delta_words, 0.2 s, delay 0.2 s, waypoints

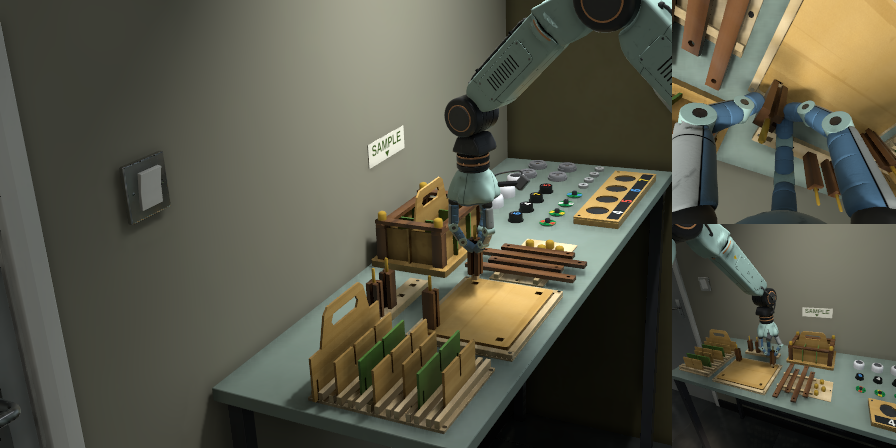R 211 669 1632, 0 100 0, -50 0 -87, 14, tips 0 -29 146, 7 4 146, -6 4 146. Base. Camera 772, -3 35 94, 100 8 0

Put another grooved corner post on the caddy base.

R down 7 near 3 tipaway 4 ccw 2 tipright 1 close 14t500507498i493495495m508495495 B500500500
